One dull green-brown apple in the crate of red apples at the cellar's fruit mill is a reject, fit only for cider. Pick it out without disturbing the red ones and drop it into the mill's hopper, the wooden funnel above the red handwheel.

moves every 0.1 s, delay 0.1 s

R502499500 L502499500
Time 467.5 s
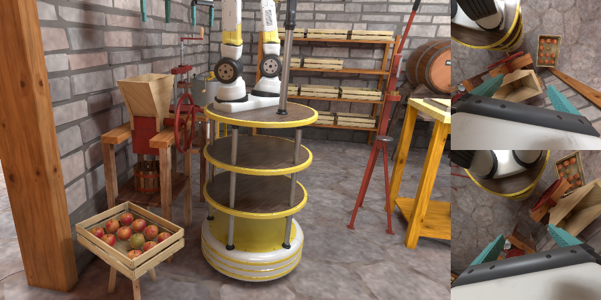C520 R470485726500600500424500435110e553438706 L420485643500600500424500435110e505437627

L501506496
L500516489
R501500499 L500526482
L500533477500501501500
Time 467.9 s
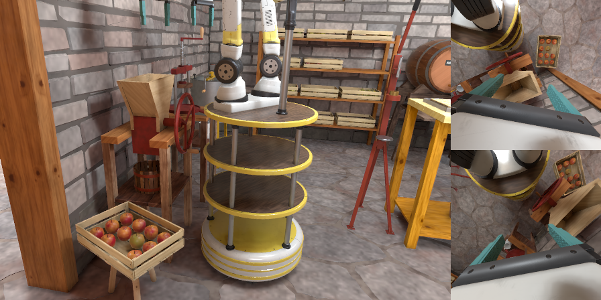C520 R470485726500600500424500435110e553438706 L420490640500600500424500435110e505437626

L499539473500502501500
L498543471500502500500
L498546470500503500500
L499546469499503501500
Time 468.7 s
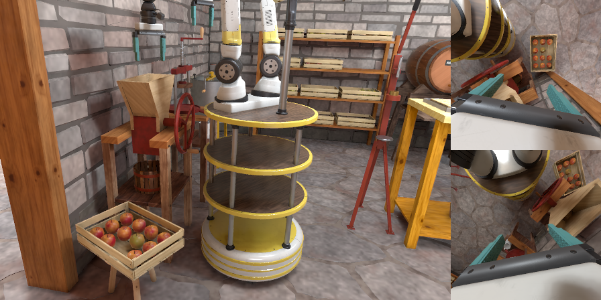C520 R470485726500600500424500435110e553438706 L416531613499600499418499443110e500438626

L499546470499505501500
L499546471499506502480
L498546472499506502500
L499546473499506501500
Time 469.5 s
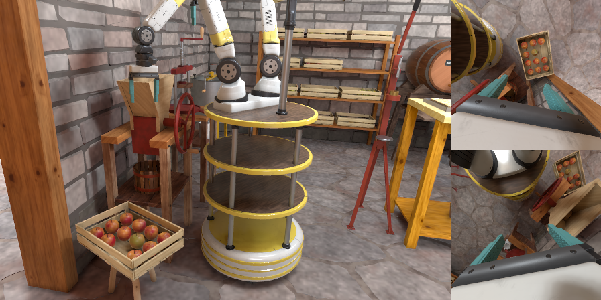C520 R470485726500600500424500435110e553438706 L413574589496600498409496459090e468445626

L498549477499507502500
L499549478499507501500
L499550479499507501500
L498550480499507502500
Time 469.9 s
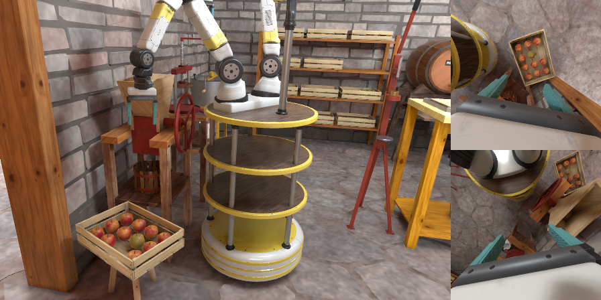C520 R470485726500600500424500435110e553438706 L412593580495600498406495467090e455453621

L499550481499506502500
L499551483499506502500
L498552485499506502500
L498552485500506502500
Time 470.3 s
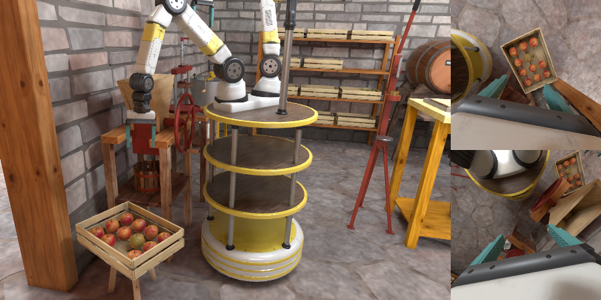C520 R470485726500600500424500435110e553438706 L411616572493600497403493477090e443468606

L499552486500505501500
L499552488499505501500
L498552490499505501500
L498553490499504502500
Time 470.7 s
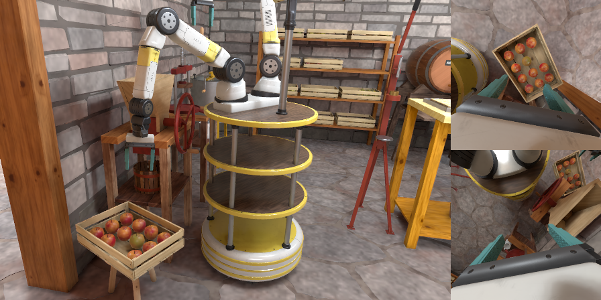C520 R470485726500600500424500435110e553438706 L410640566492600497402492485090e437486590

L499553491500503502500
L499553492500502501500
L499553493499502501500
L499554494499502501500
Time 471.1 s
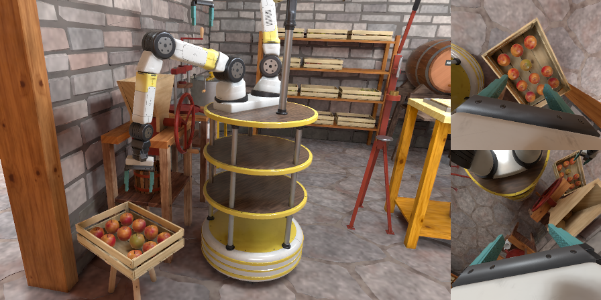C520 R470485726500600500424500435110e553438706 L408667562491600498401491489090e433514578

L499554495
L499554496
L499551497
L500547498
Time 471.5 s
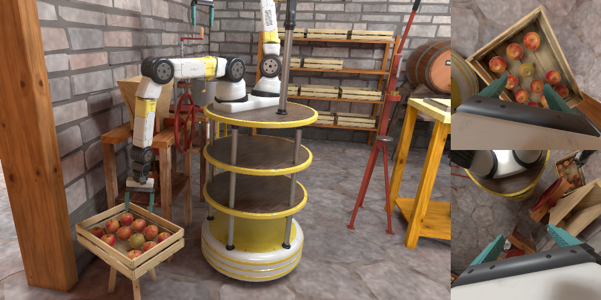C520 R470485726500600500424500435110e553438706 L408688560491600498401491490090e432532575

L500539499
L500529499
L500517499
L500507500
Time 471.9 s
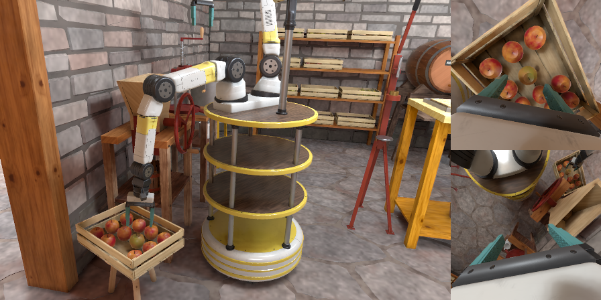C520 R470485726500600500424500435110e553438706 L408704560491600497401491490090e433552576

L500500500
hold
hold
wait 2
L501498500
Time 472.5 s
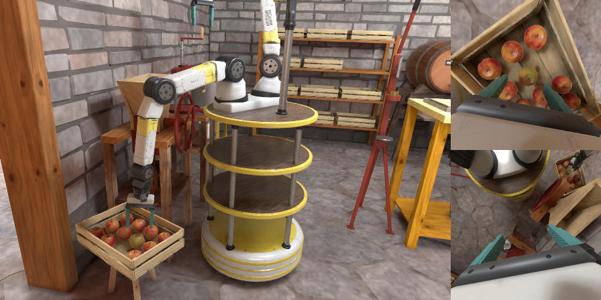C520 R470485726500600500424500435110e553438706 L407704560490599497401490490090e433552576

hold
hold
L500501499
L497510500
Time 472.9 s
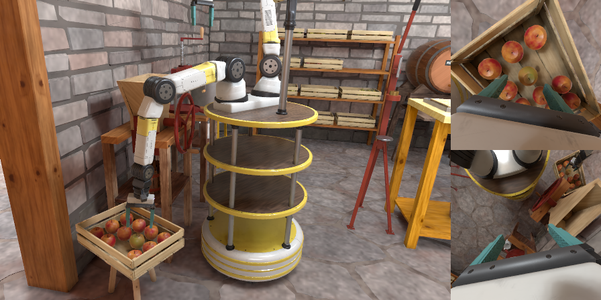C520 R470485726500600500424500435110e553438706 L407704560490599497401490490090e434552576

L493522501
L492533500
L494539499
L497536499
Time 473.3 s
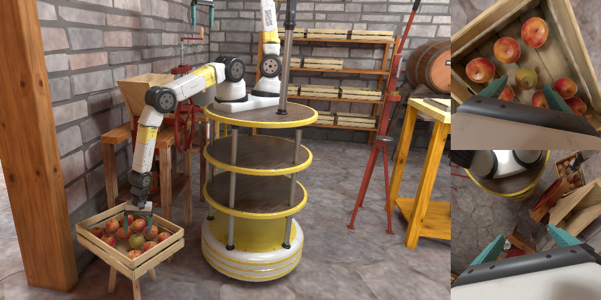C520 R469485726500600500424500435110e553438706 L405716560491600497401491490090e434562580

L498529499500500500494
L498520499
L499513500
L500506500
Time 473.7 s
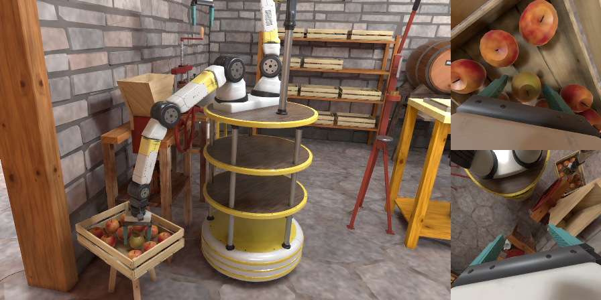C520 R470485726500600500424500435110e553438706 L403727560491600498401491490086e437579586

L500501500500500501494
L500499499
L501499500500500500494
L501499500
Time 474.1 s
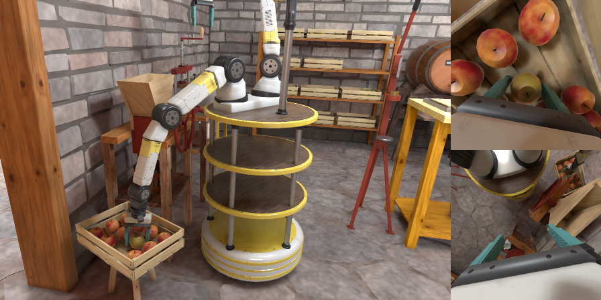C520 R470485726500600500424500435110e553438706 L403729560491600498401490490072e438581586

L500499500500500500494
hold
L501498500500500500494
L501490500
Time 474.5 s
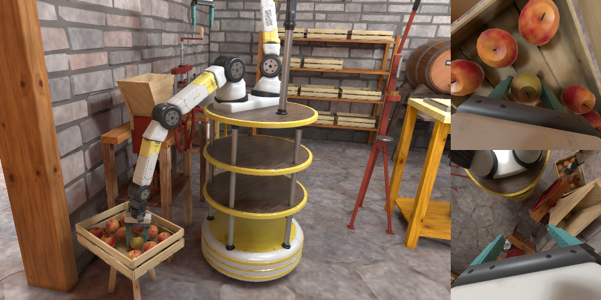C520 R470485726500600500424500435110e553438706 L403728560491600498401491490067e438581586

L500481500
L500469499
L501460500
L500451500
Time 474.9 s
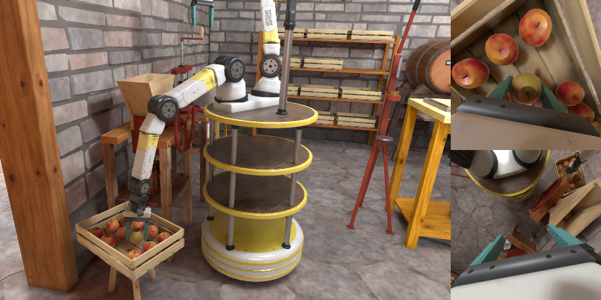C520 R470485726500600500424500435110e553438706 L403716560491600497401490490067e434566581

L500446501500500500500
L500443502
L500443504501499499500
L499444507502497499500
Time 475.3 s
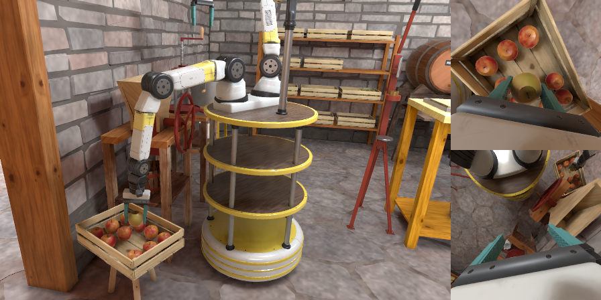C520 R470485726500600500424500435110e553438706 L403693560490600497401490490067e431541578

L499444510502495499500
L498445513502493498500e490447518
L497445515502492497500
L496446517502491497500
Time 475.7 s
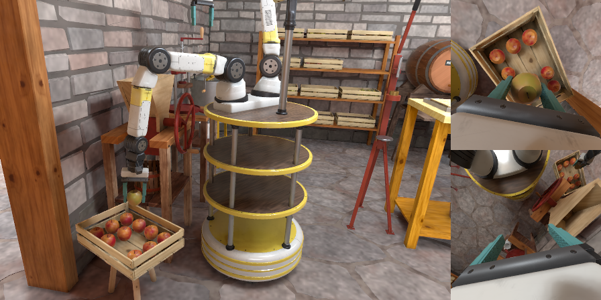C520 R470485726500600500424500435110e553438706 L402672565492600498402492481067e429523581

L497447519503489497500
L497447520504488497500
L497447520504488497500
L496447521504487497500
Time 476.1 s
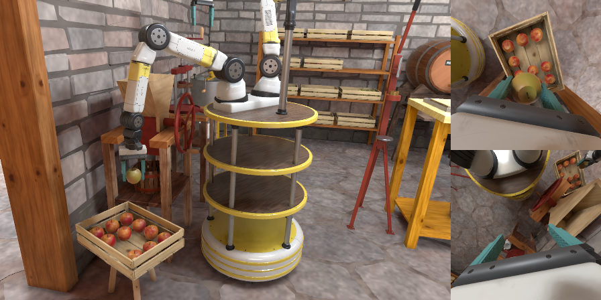C520 R470485726500600500424500435110e553438706 L401649573496600502406497466067e427501592

L496448522504486496500e499462539
L496448523504485496500
L495448523504485496500
L496447522504484496500
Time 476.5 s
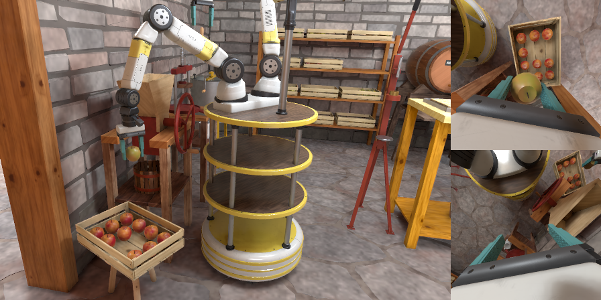C520 R470485726500600500424500435110e553438706 L399623584501600507417505444067e430480611

L496447521504484496500
L496448522504485496500
L496448522504485496500
L495448522504485496500
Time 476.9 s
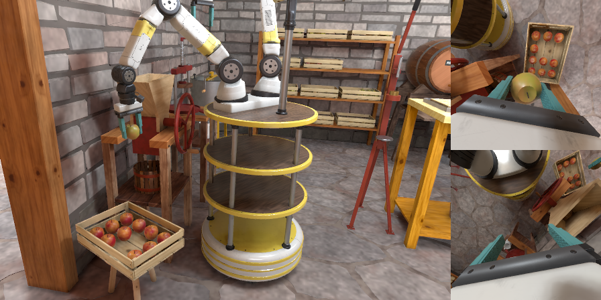C520 R470485726500600500424500435110e553438706 L398601594504599513433513427067e438466622

L495448522504485496500
L496448522504485496500
L496447522504486497500
L496447522504487497500
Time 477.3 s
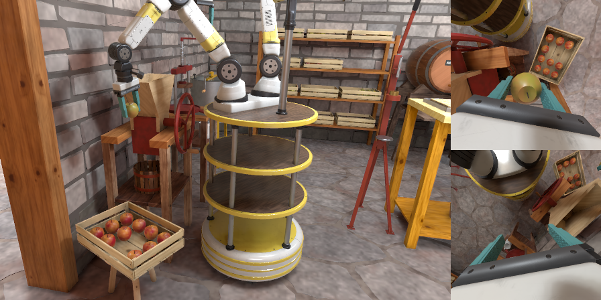C520 R470485726500600500424500435110e553438706 L396581603506598519450519416067e446458627

L496448522504488497500
L495449524503489497500
L496450525503489497500
L497451529503491498500
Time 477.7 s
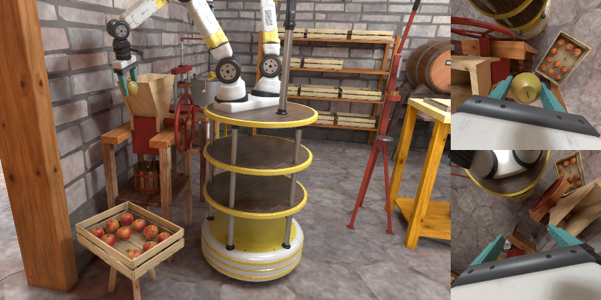C520 R470485726500600500424500435110e553438706 L394556614506597525469526408067e459449631

L497454533503492498500
L498459539502494498500
L499465543501495499500
L501474548501497499500
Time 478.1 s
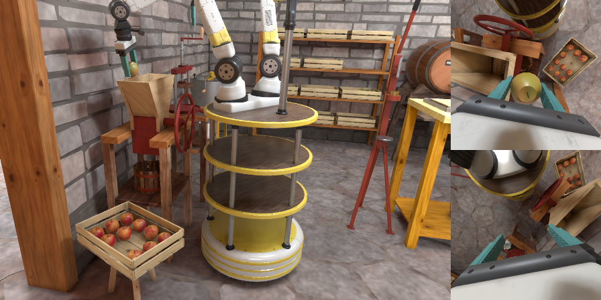C520 R470485726500600500424500435110e553438706 L393538631506596528479529406067e469444633

L501482552
L502492554501499500500
L504501554
L505512552
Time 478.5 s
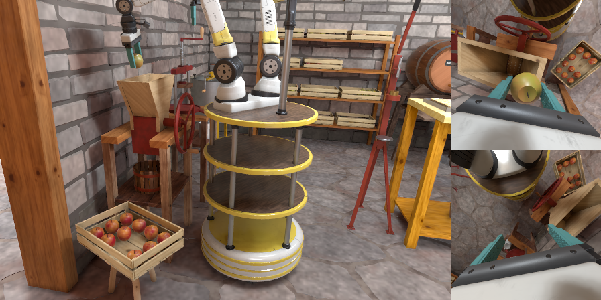C520 R470485726500600500424500435110e553438706 L394534651506596529481529406067e473442635

L505523549
L505533542
L504540534
L504546527
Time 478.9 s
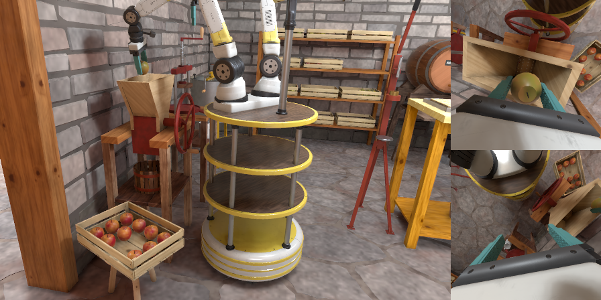C520 R470485726500600500424500435110e553438706 L396546671506596529481529406067e472443639

L504549521e477510519
L504547516
L504543513
L504537511
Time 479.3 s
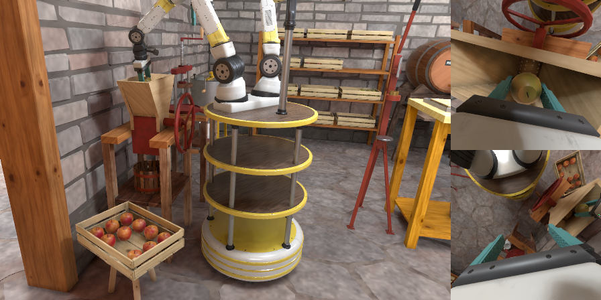C520 R470485726500600500424500435110e553438706 L398567680506595529481530406067e463447647

L503532509
L503524507
L503517505
L502508503
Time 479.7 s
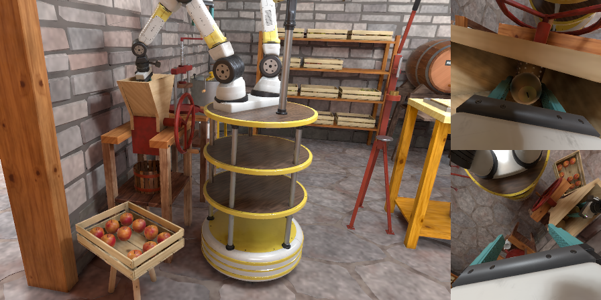C520 R470485726500600500424500435110e553438706 L399581684506595529481530406067e454452652

L501502501
hold
hold
L501499500500500500528
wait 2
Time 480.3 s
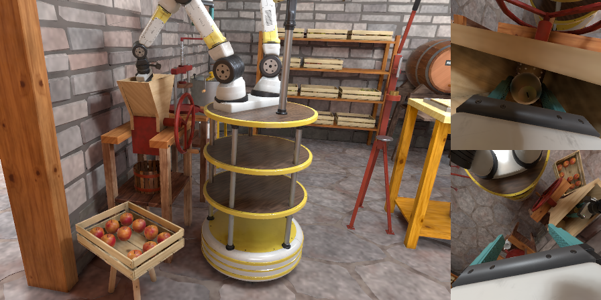C520 R470485726500600500424500435110e553438706 L399582685506595529481530406067e453452653

hold
hold
hold
L501492497
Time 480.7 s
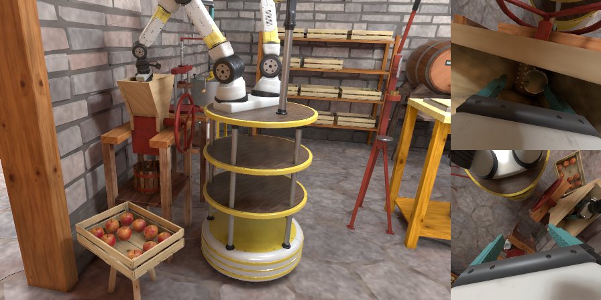C520 R470485726500600500424500435110e553438706 L399582685506595529481530406095e453452653

L501480494
L500468489
L499460485
L498456482
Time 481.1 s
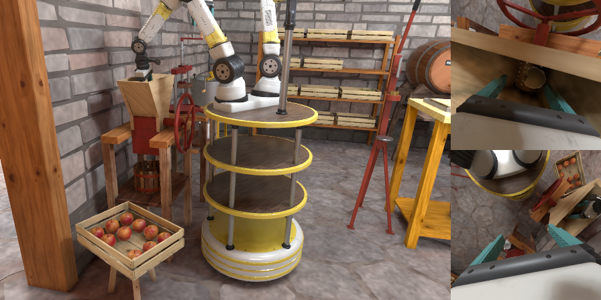C520 R470485726500600500424500435110e553438706 L398574682506595529481530406095e458449650

L497454479
L497455476
L497456473
L497459472
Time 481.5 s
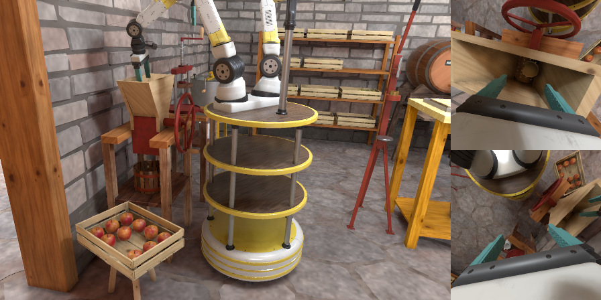C520 R470485726500600500424500435110e553438706 L396553671506595529481530406095e469444641

L497462471
L497468473
L497474476
L499483483
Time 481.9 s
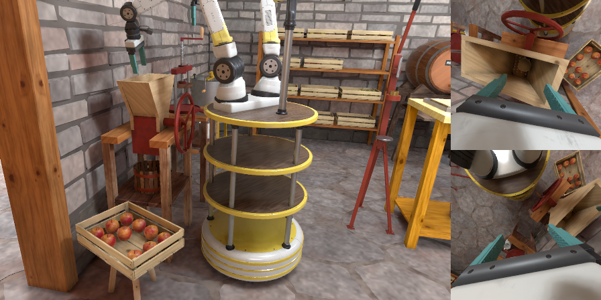C520 R470485726500600500424500435110e553438706 L394537659506595529481530406095e473442637

L500492493
L501498499
hold
hold
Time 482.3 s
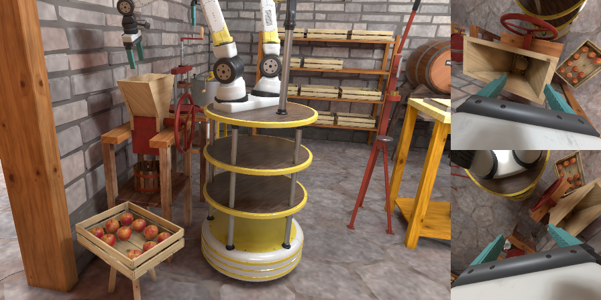C520 R470485726500600500424500435110e553438706 L393534656506595529481530406095e473442637

hold
hold
hold
L502499500
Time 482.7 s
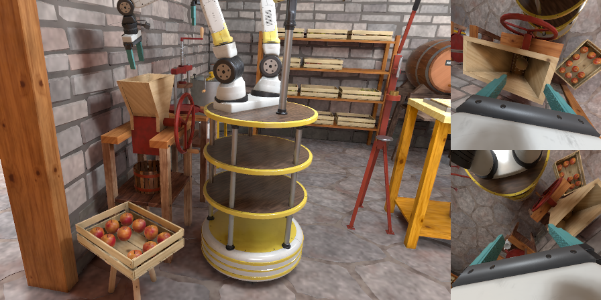C520 R470485726500600500424500435110e553438706 L393535656506596529481530406095e473442637

hold
L502499500
hold
hold
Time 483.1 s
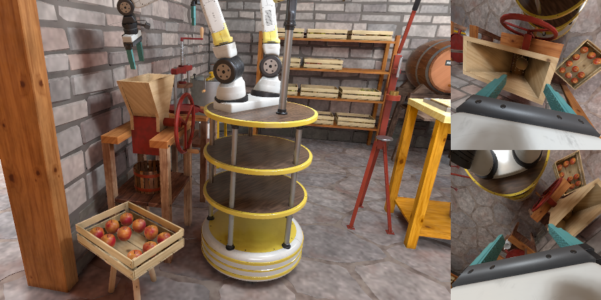C520 R470485726500600500424500435110e553438706 L393535656506596529481530406095e473442637

hold
hold
hold
hold
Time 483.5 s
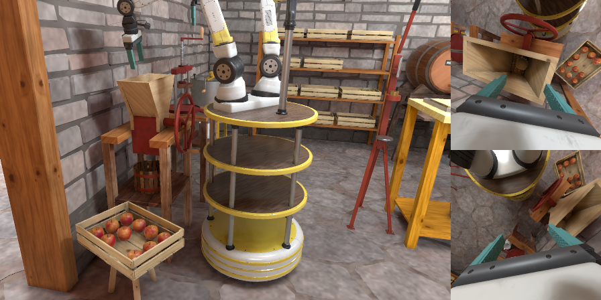C520 R470485726500600500424500435110e553438706 L393535656506596529481530406095e473442637

done
